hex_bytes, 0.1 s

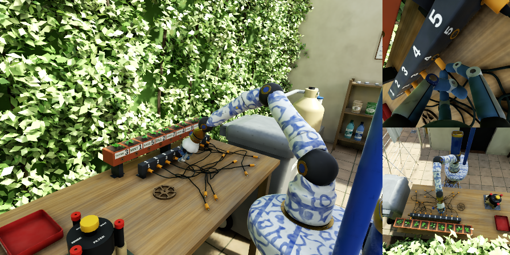R -33 562 1129, -47 85 23, 76 52 -38, 15, tips 0 29 102, 9 2 144, -8 -1 141. Base. Camera 602, 1 32 95, 100 -4 0

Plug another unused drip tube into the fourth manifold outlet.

8007F2805800800800FFF800800800800800800800800800800800800
